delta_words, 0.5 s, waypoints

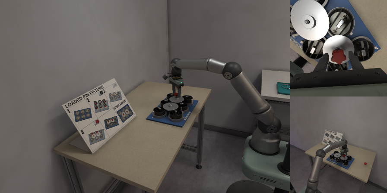R 178 598 1259, 0 100 0, -42 0 91, 55. Base. Camera 699, -3 43 90, 100 8 0

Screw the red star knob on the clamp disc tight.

R right 0 ccw 65
